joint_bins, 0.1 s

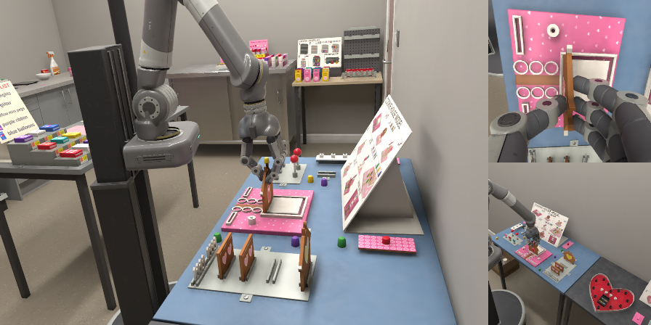R joints 5 9 -29 133 1 40 -39, 398 -206 123, 10 -3 -100, 97 -24 10, 2, tips 0 -14 175, 30 11 178, 0 11 178, -30 11 178. Torso joints 756. Base. Camera 410 -1261 546, -6 94 -34, 100 4 -9

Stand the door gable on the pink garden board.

129 129 128 128 130 126 127 0 128 128 128 128 128 128 128 128 128 128 128 128 128 128 128 128
